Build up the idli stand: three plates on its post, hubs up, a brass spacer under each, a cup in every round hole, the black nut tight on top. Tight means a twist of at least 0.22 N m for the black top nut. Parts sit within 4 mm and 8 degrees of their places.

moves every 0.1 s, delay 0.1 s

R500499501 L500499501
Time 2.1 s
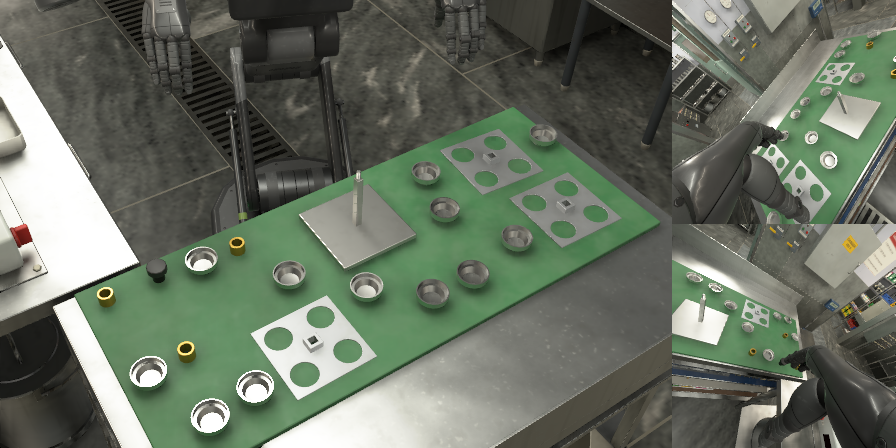C546 R435700536500600500517500401096t515488623i521606624m504606625r487607622l472604602e368689590 L550697556500600500483500599096t515512623i521394624m504394625r487393622l472396602e597687628

B502498503
B509491510
B518482520
B527473530
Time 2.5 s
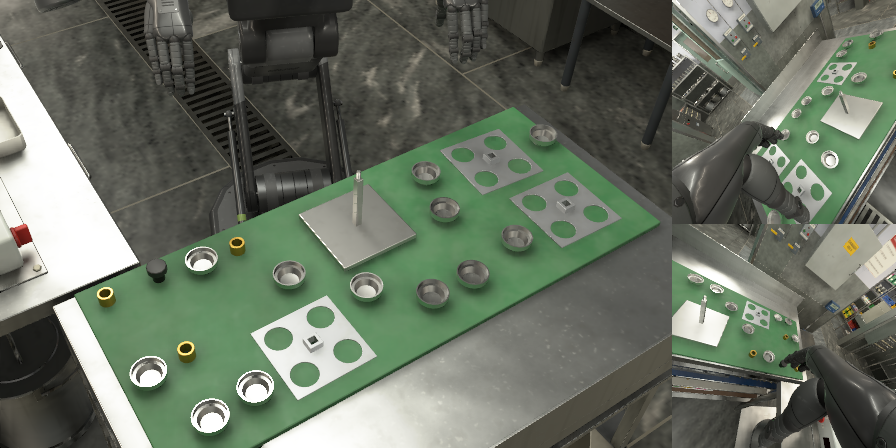C546 R436699534500600500519500402096t515488623i521606624m504606625r487607622l472604602e368689588 L551697556499600500481500598096t515512623i521394624m504394625r487393622l472396602e596687628

B534466537
B540460544
B545457550
B548454553
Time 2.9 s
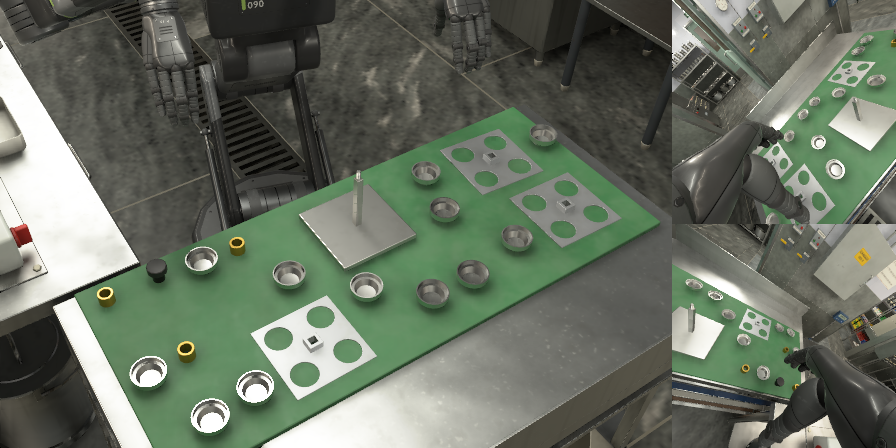C546 R440700509500600500531500405096t515488623i521606624m504606625r487607622l472604602e366689553 L551697546500600500469500595096t515512623i521394624m504394625r487393622l472396602e587687624

B550453555
B549454554
B545457550
B541460545
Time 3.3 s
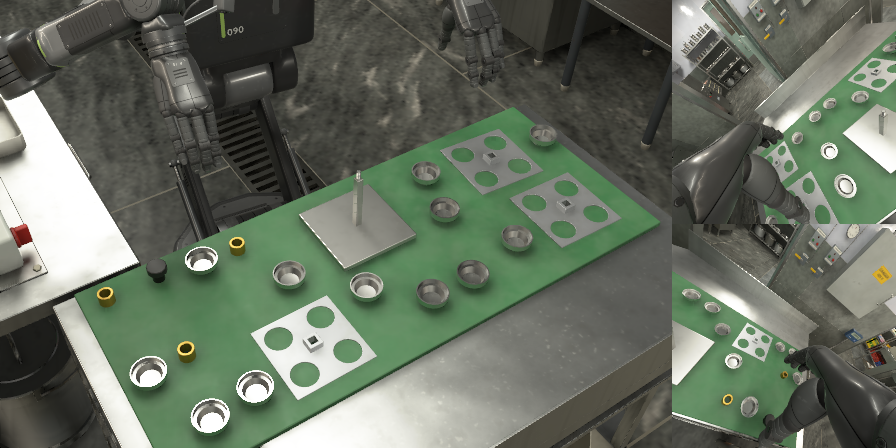C546 R449700485500600500544500410096t515488623i521606624m504606625r487607622l472604602e370689523 L554697537500600500456500590096t515512623i521394624m504394625r487393622l472396602e580687621

B534466538
B526474530
B518482521
B509491510
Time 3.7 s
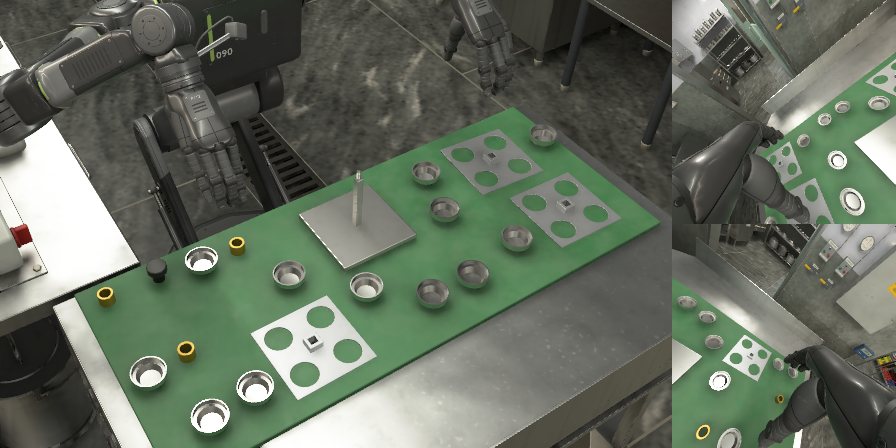C546 R458700468500600501553501415096t515488623i521606624m504606625r487607622l472604602e376689495 L557697531500600500447500585096t515512623i521394624m504394625r487393622l472396602e574687616

hold
hold
hold
hold
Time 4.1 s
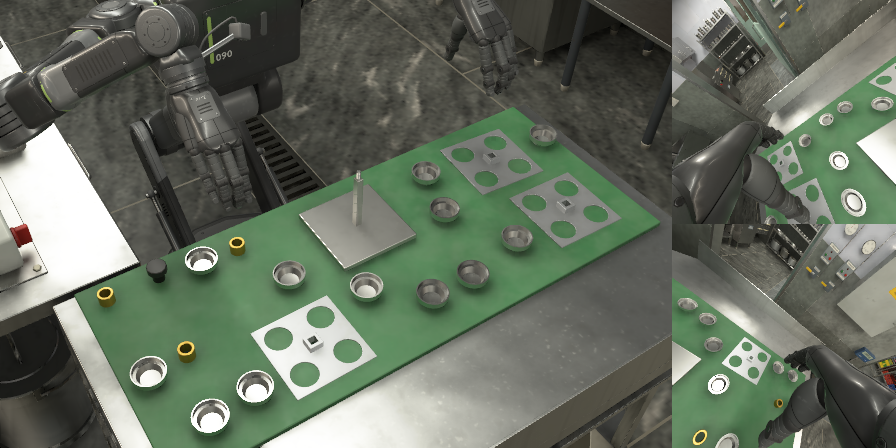C546 R460700468500600500554500416096t515488623i521606624m504606625r487607622l472604602e377689491 L558697531500600500446500584096t515512623i521394624m504394625r487393622l472396602e573687616

hold
hold
hold
hold
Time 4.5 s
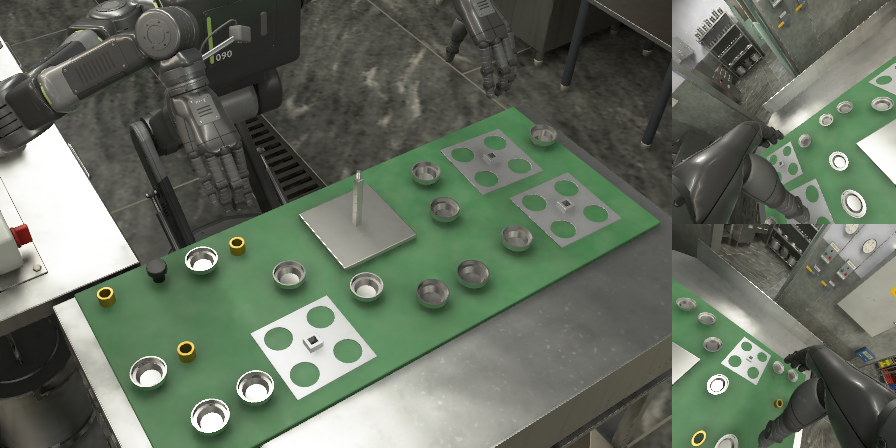C546 R460700467500600500554500416096t515488623i521606624m504606625r487607622l472604602e377689491 L558697530500600500446500584096t515512623i521394624m504394625r487393622l472396602e573687615

hold
Li499500500m500510500r500504501
Li497500500m500534493r500524499l501512505
Li495500500m501555471r501558481l504543504
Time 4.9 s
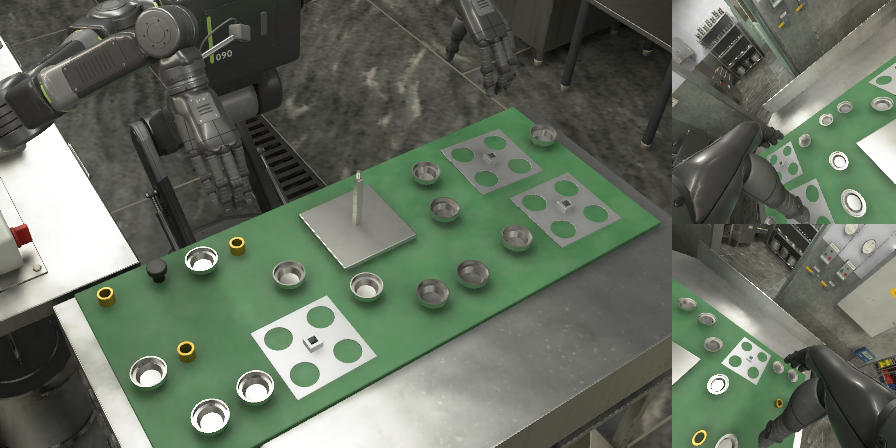C546 R460700467500600500554500416096t515488623i521606624m504606625r487607622l472604602e377689491 L558697531500600500446500584096t515512623i520394624m504407625r488400622l472398604e573687615

Li495500500m502550457r502560455l507563481
Lm502528461r503539449l506551456
Lm501508479l503523456
Lm501503492r501501488
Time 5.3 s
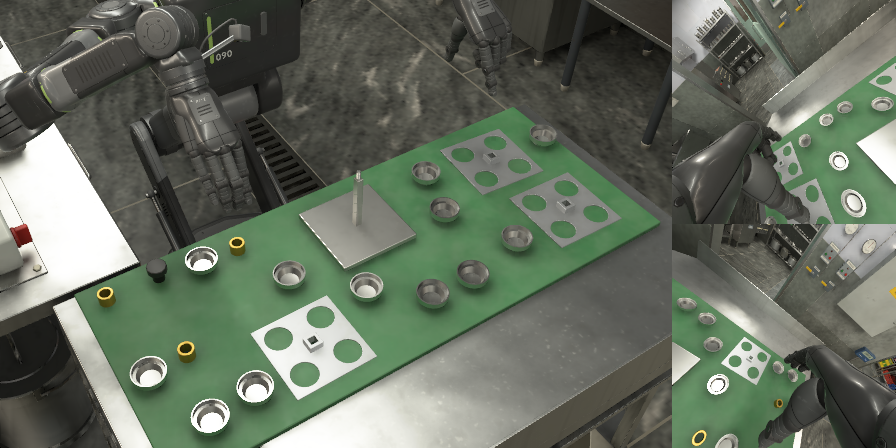C546 R460700467500600500554500416096t515488623i521606624m504606625r487607622l472604602e377689491 L558697531500600500446500584072t515512623i515395624m506456582r490460575l479462576e573687615

Lm500500495l500499494
Lm500500496r500499496l500499497
Rm500497500
Ri498500500m500480498r500487501l500497502
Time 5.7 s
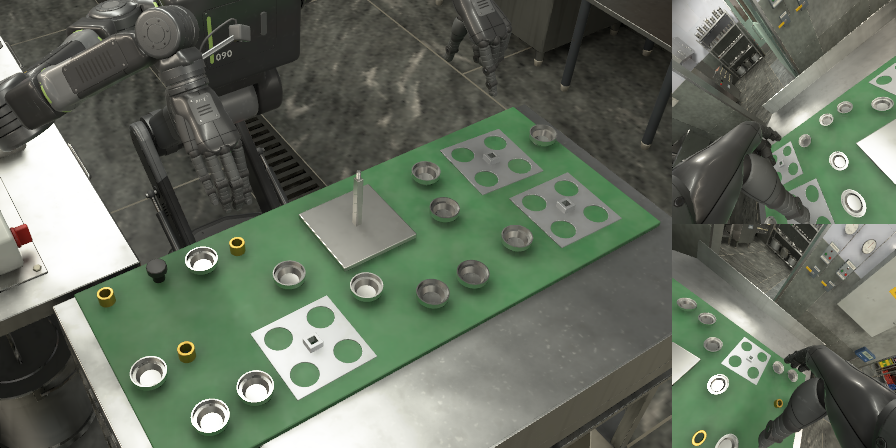C546 R460700467500600500554500416096t515488623i521606624m504606625r487607622l472604602e377689491 L558697530500600500446500584072t515512623i515395624m506456575r490460568l478461561e573687615

Ri496500500m501453483r500460494l502476507
Ri495500500m502444459r502439468l506444494
Rm502460454r503448451l507439465
Ri498500500m501484467r502475452l504461454
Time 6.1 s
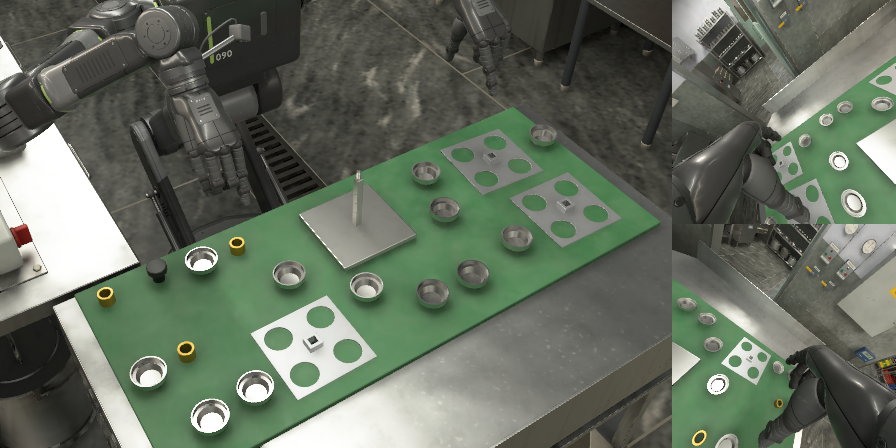C546 R460700467500600500554500416076t515488623i517605624m505551598r488553604l476562606e377689491 L558697530500600500446500584072t515512623i515395624m506457575r490459566l478461560e573687615

Rm501497486r501495473l502490464
Rl500500488
Rl501500498
Rl501500498
